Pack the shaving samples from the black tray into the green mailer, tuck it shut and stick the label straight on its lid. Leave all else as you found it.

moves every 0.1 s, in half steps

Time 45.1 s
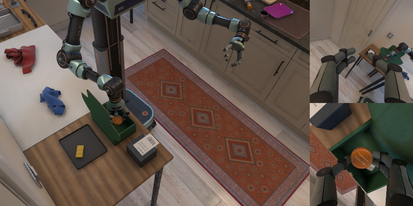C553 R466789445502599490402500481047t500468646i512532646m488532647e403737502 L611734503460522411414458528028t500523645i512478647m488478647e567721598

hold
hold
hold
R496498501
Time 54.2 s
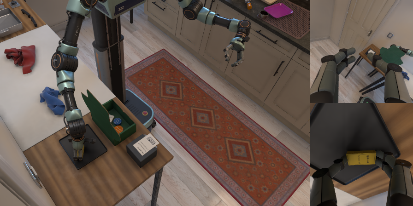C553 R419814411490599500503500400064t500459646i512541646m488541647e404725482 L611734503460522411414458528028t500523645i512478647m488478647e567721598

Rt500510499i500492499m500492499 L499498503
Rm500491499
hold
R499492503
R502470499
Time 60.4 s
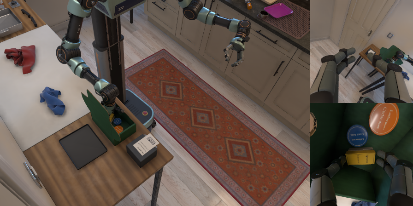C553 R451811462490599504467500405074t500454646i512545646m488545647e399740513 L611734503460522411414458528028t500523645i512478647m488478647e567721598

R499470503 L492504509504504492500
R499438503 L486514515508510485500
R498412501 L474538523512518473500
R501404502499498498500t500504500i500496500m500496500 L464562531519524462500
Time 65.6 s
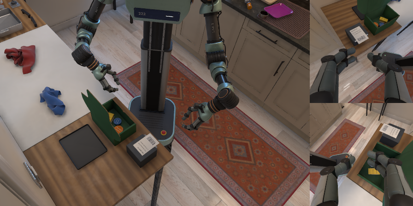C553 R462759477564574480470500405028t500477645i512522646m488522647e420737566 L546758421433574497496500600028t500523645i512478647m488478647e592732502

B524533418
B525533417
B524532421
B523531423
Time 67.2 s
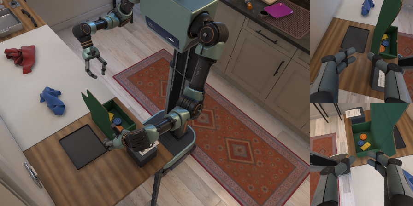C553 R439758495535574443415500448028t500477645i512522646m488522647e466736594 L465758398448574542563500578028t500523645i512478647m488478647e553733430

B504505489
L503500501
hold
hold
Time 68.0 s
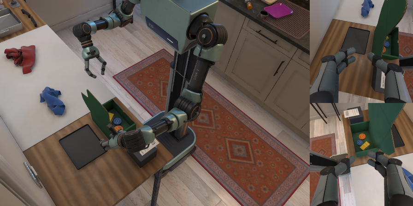C553 R438759496534574442413500450028t500477645i512522646m488522647e467736594 L461758398449574544565500576028t500523645i512478647m488478647e551733428

hold
hold
R483498493499496504500t500501500i500498500m500498499 L525498517496504499500t500498500i500502500m500502500
R461498479499492509500i500499500m500497499 L546498529491508497500t500497499i500503499m500503499
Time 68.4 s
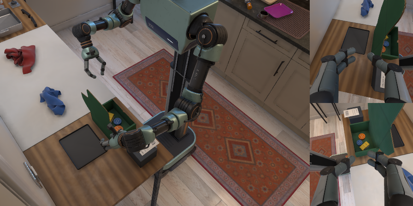C553 R436758495534575442414499449028t500477645i512522646m488522647e466736592 L463758399450575543566501575027t500523645i512478647m488478647e553733428

R442500467499490511500t500505499i500497499m500495498 L550504536489512491500t500498500i500502500m500502500
R428504456501490515500t500500501i500500501m500499500 L546510542486514484500t500496499i500503499m500503499
R432506443511488513500t500503500i500497500m500498500 L529516543486514484500t500501500i500499500m500499500
R450508432520486510500t500500501i500500501m500501500 L516520535489514487500i500499500m500499500
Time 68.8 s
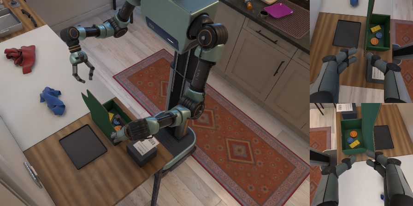C553 R424759487532578445418493443024t500479645i512520646m488519646e460740570 L472759406459582540572502569022t500520645i512481646m488481646e556738434

R470512436523486505500m500501501 L509514520495510491500t500502501
R486516452520490502500t500499500i500501500 L506506506
R497510478511494501500 L505500503
hold
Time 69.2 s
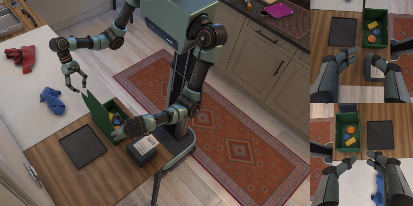C553 R417762474535585461425501434024t500479645i512520647m488520647e458738548 L473762409466585539576500565025t500522646i512480646m488480646e554738437

hold
hold
hold
hold
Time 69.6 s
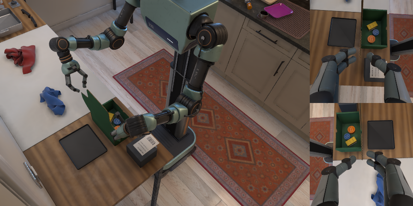C553 R417762475534585461425500434024t500479645i512520647m488520647e458738547 L473761410466586539576500565025t500522646i512480646m488480646e554738437

R501504502 L502504499
L503504501
hold
L503502503
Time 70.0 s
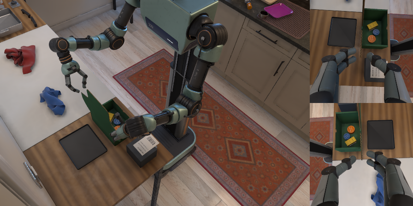C553 R417762474534585461425501434024t500479645i512520647m488520647e458738548 L473762410466585539576500565025t500522646i512480646m488480646e554738437

R501502504
hold
R504508499501502502500m500499500 L499506504t500499500
R510522492t500504499i500497499m500496499 L495520510t500496499i500502500m500502500
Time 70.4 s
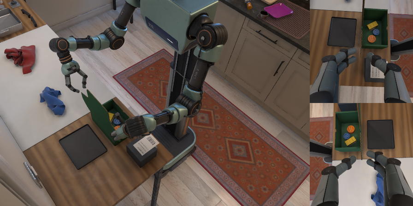C553 R417763474534586461424500435024t500479645i512520647m488520647e459738547 L473763410466585539576500565024t500521646i512480646m488480646e553738437

R517534488t500502500i500498500m500497500 L491534516497500499500t500497500i500501501m500501501
R518536485498502501500t500501500i500499500 L489538516i500501500m500501500
R516536486t500504499i500497499m500496499 L487536519t500495499i500503499m500503499
R515536487t500499500i500501500m500499500 L489534518500498500500t500499500i500501500m500501500
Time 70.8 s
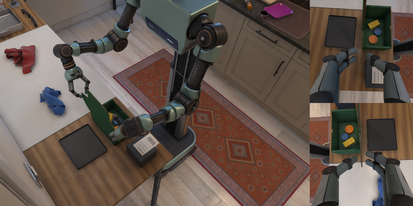C553 R420770471533586460424500436019t500481645i512518646m488517647e463740545 L470770413467586539576500565019t500518645i512482646m488482646e551740442

R513530489t500503499i500498499m500497499 L491530516t500497499i500503500m500503500
Rt500500501i500499501m500500501 Lt500501500i500499500m500499500
R504502501t500501500i500500501m500499500 Lt500497499i500502499m500502499
Rt500500501i500500501m500498500 Lt500501500i500501500m500501500
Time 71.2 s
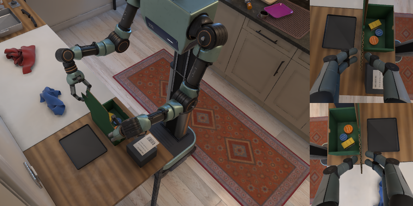C553 R422774469533586460424500436017t500483645i512517646m488515647e466740544 L468774415466586539576500565016t500516645i512483646m488483646e550741445

Rt500504501i500495500m500495500 Lt500497500i500503500m500503500
Rm500495500 Lt500497501i500503501m500503501
Rt500505500i500495500m500495500 Li500504501m500504501
Rt500506500i500495500m500495500 Lt500497501i500504501m500504501
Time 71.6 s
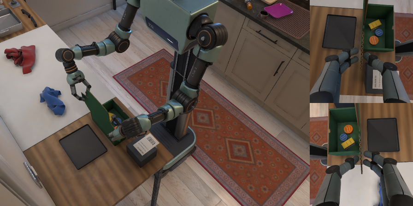C553 R422774469533586460424500436008t500487646i512513647m488511647e466740544 L468774415466586539576500565010t500513645i512486647m488486647e550741445

Rt500506500i500495500m500495500 Lt500496500i500505500m500505500
Rt500505500i500495500m500495500 Lt500495500i500506500m500506500
Rt500501500i500495500m500499500 Lt500495500i500506500m500506500
Rt500502499i500499500m500498499 L503502503t500495500i500506500m500506500
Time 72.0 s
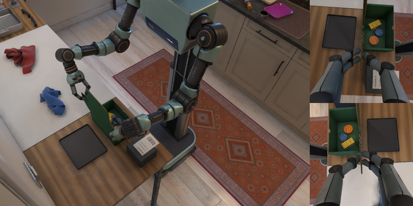C553 R422774469533586460424499436000t500491646i512508647m488508647e466740544 L468774415466586539576500565001t500509646i512491647m488491647e550741445

Rt500506497i500498498m500495497 Lt500497498i500502498m500502498
Rt500509496i500496497m500493497 Lt500494496i500504497m500504497
Rt500510495i500494497m500492497 Lt500491495i500506496m500506496
R503500503502502499500 Lt500492496
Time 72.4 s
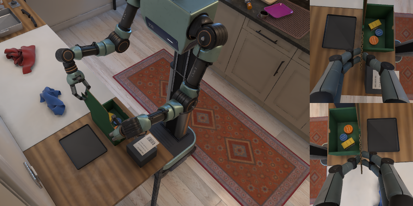C553 R422774469533586460424500436000t500491646i512508646m488507647e466740544 L468774415466586539576500565000t500508645i512492647m488492647e550741445

R506500506505510496500t500509496 L506500506503492497500
R509500509506518492500 L509500509508482491500
R514500510509526489500 L513500513511472488500
R516500511513530487500 L511500515511468488500
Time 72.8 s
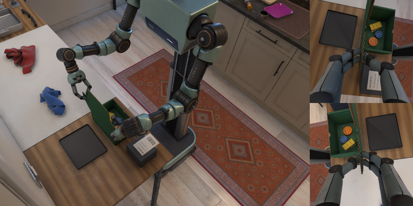C553 R423774469533586460418505443000t500492645i512507646m488508647e467741545 L469774415467586539569494572000t500508645i512493646m488492646e552741446

R518500509512532485500 L512500517512468485500
R517502507511534484500 L510500518514468485500
R518502504511534484500i500497499m500490496 L508500518515468487500i500504499m500509497
R520502504512532485500 L504500520513468487500
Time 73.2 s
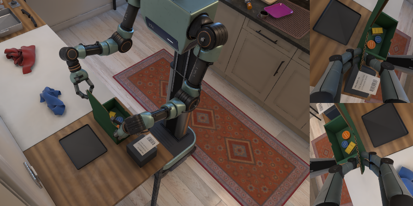C553 R426774471532586461407520469000t500492645i512506646m488509647e470742546 L472774418467586538546479586000t500508645i512493646m488490647e554742448

R520502502512532485500 L503502520512466485500
R520502502511534484500 L503502520514466485500
R519504500511534484500 L501502521515466487500
R518504498511532484500 L499504522515466487500
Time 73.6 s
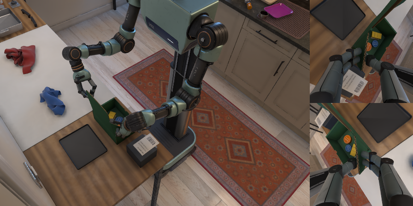C553 R429774472532586461406532495000t500491646i512507646m488508647e473743546 L473773422466586538520467592000t500508645i512493646m488491647e554743451

R518504498511532484500 L498504520515468487500
R518506496511534484500 L497504518515468487500
R518506496511532484500 L496504518514468485500
R516506497511532484500 L496506518514468485500
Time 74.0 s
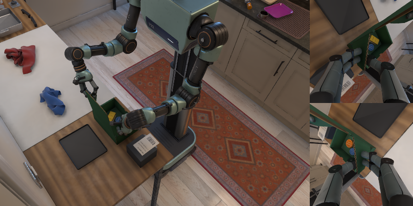C553 R432773471532586460412542521000t500491646i512507646m488508647e475744546 L472773425466586538493457590000t500509645i512493646m488491647e554744454

R515506495511532484500 L496506518515468487500
R515506495513532483500 L495506516514466485500
R515506495513532483500 L495506516514466485500
R517508494511534484500 L495506516513468487500
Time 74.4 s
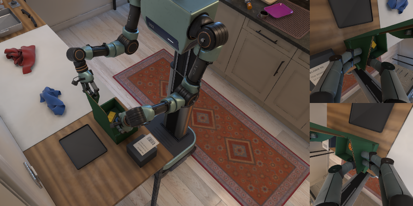C553 R434773470532586460423548542000t500490646i512507646m488508647e478744544 L471773427466586538470452583001t500510645i512493646m488491647e553744456

R518508496509534484500 L496508518513466487500
R520510497508534487500 L496510520513466489500
R526516502500532494500 L503514527508468499500
R532522508491528503500 L512520530499472509500t500489496i500503500m500508497
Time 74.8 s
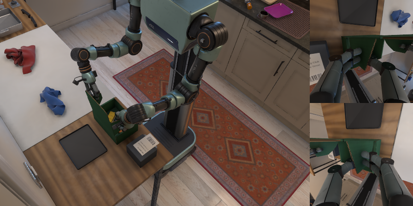C553 R437774469526586456442550564002t500489646i512508646m488509647e485745545 L471774430461586534446449567003t500511646i512492646m488491647e555746462

R533528516483518512500t500512495i500497499 L519526532489482518500
R532532519477508520500 L522530528482492527500
R528534520475500525500 L523532524479500530500
R523536518475496525500 L519536519478502528500
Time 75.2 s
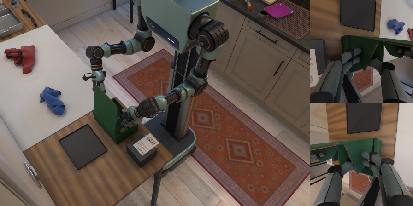C553 R443778472509581442439550561002t500489646i512508646m488509647e502747555 L475778435444581519449449569003t500511646i512492647m488491647e568747478

R520536515475496527500 L516536516478504528500
R518538515476494529500 L516538516475506527500
R515536514478492528500 L515536514473506528500
R513534515478492528500 L515534512475508525500
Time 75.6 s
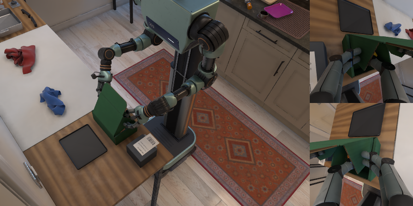C553 R446784475495571430426544551002t500489646i512508646m488509647e515744566 L478783438429571506461455580003t500511646i512492647m488490647e581744489

R512532511479492526500 L512532511476508523500
R509528509484492522500 L509528508479508520500
R506518506492494513500 L506518504487506513500
R503510503 L503510503
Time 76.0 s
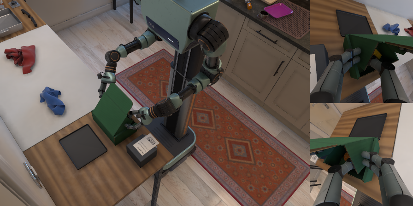C553 R447788477487562423418537543002t500489646i512508646m488509647e520742573 L480788439421562499470463588003t500511646i512491647m488490647e588742493

hold
Ri500497500m500489495
Lt500491496m500507497
Rt500510496i500499501m500490496 Lt500497498i500502499m500503499
Rm500491496 Lt500501500i500499500m500499500
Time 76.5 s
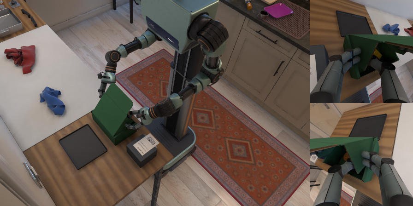C553 R447788477486562422417536543002t500489646i512509646m488509647e520742573 L480788439421561499470463588004t500511646i512491647m488490647e588742493

Rt500509496 Lt500502500i500498500m500498500
Rt500509497 Lt500503500i500496500m500496500
Rt500508497m500491497 Lt500504500i500495500m500496500
Lt500508500i500491500m500491500
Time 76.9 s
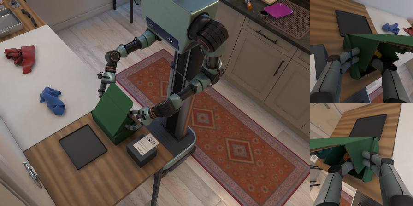C553 R447788477486561422417536543003t500489646i512509647m488509647e520742573 L480788439421561500471463588010t500515646i512488647m488487647e589742493

Rm500492497 Lt500505500i500493500m500494500
Li500496500m500497500
hold
L503500503t500502500i500498500m500498500
L513484513i500497500m500497500
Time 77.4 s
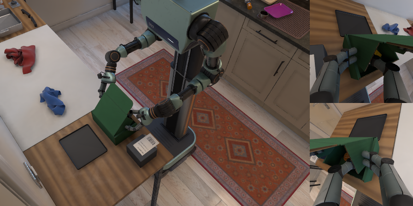C553 R447788477487561422417536543003t500489646i512509647m488509647e520742573 L480788439421561500471463588021t500520646i512482647m488482647e589742493

L527466523i500498500m500498500
L541450527t500509500i500490500m500491500
L549446520500502500500t500516500i500484500m500484500
L546464487502506499500
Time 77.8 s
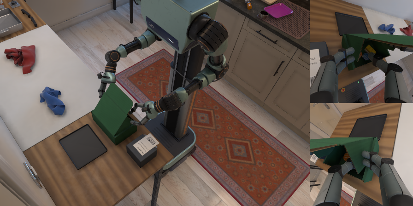C553 R447788477487561422417536543003t500489646i512509647m488509647e520742573 L488778443421561500471463588039t500528646i512473647m488473647e597738497

L533490447503510501500t500509499
L518504420504514501500
R503506497 L497508408504520501500
L469510407506524500500
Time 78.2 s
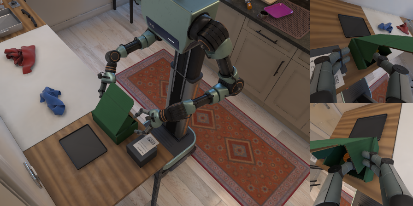C553 R447788477487561422417536543002t500490646i512509647m488509647e519742573 L491777428421561511481460590056t500537645i512464647m488464647e607738466

L439508425510526499500
L415506453514528497500
L403506486518528496500
L398508509521526495500
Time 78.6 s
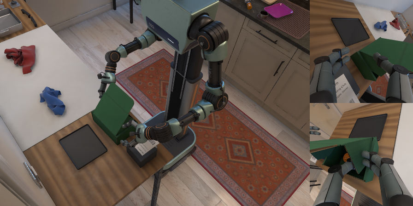C553 R447788477487561422417536543002t500490646i512509647m488509647e520742573 L475779417426559533499450587057t500537645i512464647m488464647e583744450

L399510527521524493500
L409514543520520491500
L415518556522520490500
L424524563523520488500
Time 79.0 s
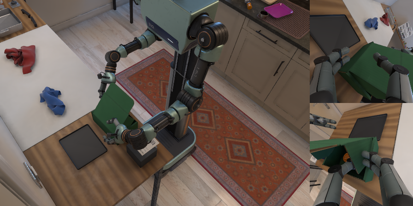C553 R447788477487561422417536543002t500490646i512509647m488509647e520742573 L456781424435556552508438578057t500537645i512464647m488464647e553742448

L438532567523518486500
L457538567521516487500
L475542559515514489500
L491540543510510492500
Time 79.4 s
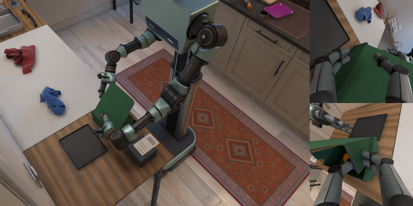C553 R447788477487561422417536543002t500490646i512509647m488509647e520742573 L443790439450551570512424563057t500537645i512464647m488464647e535736447

L501526527
L506506511501500497500
L508498504499500498500
hold
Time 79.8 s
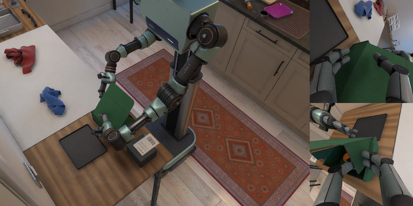C553 R447788477487561422417536543002t500490646i512509647m488509647e520742573 L443793442453550573512422561057t500537645i512464647m488464647e532734446

Rt500508497i500497499m500491497
Rt500512495i500495497m500488495 L513498506496496506500
Rt500513494i500493497m500487495 L524498509492494509500
L527500512493498511500
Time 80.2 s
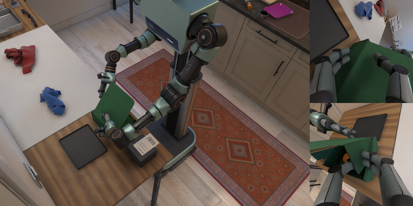C553 R447788477487561422417536543001t500490646i512508646m488509647e520742573 L446793443449551570513425564057t500537645i512464647m488464647e537737449

Rt500510496i500496498m500490496 L521498512493500511500
Rt500503499i500499500m500497499
Rt500499500i500501500m500501500
Rt500498500i500502500m500502500 L501500504
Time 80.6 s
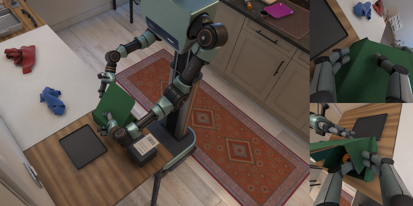C553 R447788477487561422417536543003t500489646i512508647m488510647e520742573 L447793443448550569516427566057t500537645i512464647m488464647e541740452

Rt500497500i500504500m500504500
R503502501498500501500t500496500i500505500m500504500
Rt500492499i500508500m500508499
Rm500508499
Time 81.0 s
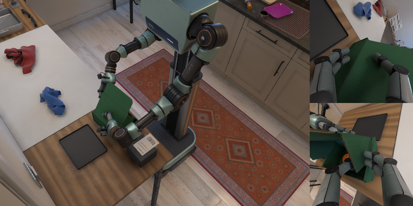C553 R447788477487561422417537542015t500483646i512515646m488516647e520742574 L447793443448550569516427566057t500537645i512464647m488464647e541740452

Rt500496500m500504500
Rt500499500
R503498503t500497500i500504500m500502500
R515482514
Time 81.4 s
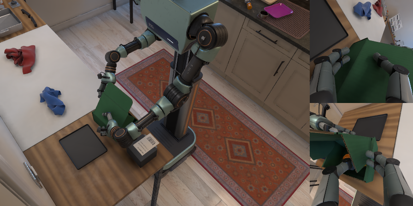C553 R447788477487561422417537542022t500480645i512518646m488519647e520742574 L447793443448550569516427566057t500537645i512464647m488464647e541740452

R528464527t500504500i500497500m500496500
R532450540t500504499i500497499m500497499
R531446549498496501500t500503500i500497500m500497500 Lt500499501
R520460552495484504500t500502500m500498500
